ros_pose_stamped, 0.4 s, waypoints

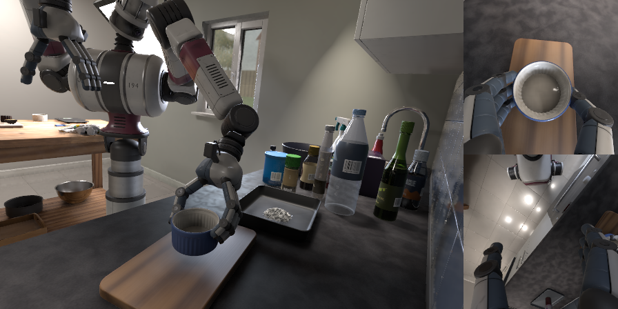R 459 27 308, 0 0 -100, 0 100 0, 126, tips 0 -75 145, 23 74 147, 0 74 147, -23 74 147. L 628 384 72, 59 -27 -76, -41 -91 0, 81, tips 0 51 145, 23 -46 146, 0 -47 146, -23 -42 147. Camera 1044 423 304, -98 2 -22, 0 100 10
right_pose: {position: {x: 0.4593, y: 0.0271, z: 0.3083}, orientation: {x: 0.000, y: 1.000, z: 0.000, w: 0.000}}
right_gripper: {position: 0.1261}
right_thumb: {thumb_x: 0.0000, thumb_y: -0.0753, thumb_z: 0.1451}
right_index: {index_x: 0.0230, index_y: 0.0736, index_z: 0.1467}
right_middle: {middle_x: 0.0000, middle_y: 0.0736, middle_z: 0.1467}
right_ring: {ring_x: -0.0230, ring_y: 0.0736, ring_z: 0.1467}
left_pose: {position: {x: 0.6279, y: 0.3838, z: 0.0723}, orientation: {x: 0.918, y: -0.198, z: 0.335, w: 0.073}}
left_gripper: {position: 0.0808}
left_thumb: {thumb_x: 0.0000, thumb_y: 0.0515, thumb_z: 0.1452}
left_index: {index_x: 0.0230, index_y: -0.0455, index_z: 0.1465}
left_middle: {middle_x: 0.0000, middle_y: -0.0470, middle_z: 0.1465}
left_ring: {ring_x: -0.0230, ring_y: -0.0424, ring_z: 0.1467}

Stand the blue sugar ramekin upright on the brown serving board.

right_pose: {position: {x: 0.4595, y: 0.0268, z: 0.3086}, orientation: {x: 0.000, y: 1.000, z: 0.000, w: 0.000}}
left_pose: {position: {x: 0.6318, y: 0.3804, z: 0.0521}, orientation: {x: 0.904, y: -0.196, z: 0.371, w: 0.081}}
left_gripper: {position: 0.0661}
left_thumb: {thumb_x: 0.0000, thumb_y: 0.0213, thumb_z: 0.1415}
left_index: {index_x: 0.0230, index_y: -0.0272, index_z: 0.1447}
left_middle: {middle_x: 0.0000, middle_y: -0.0285, middle_z: 0.1450}
left_ring: {ring_x: -0.0230, ring_y: -0.0262, ring_z: 0.1449}
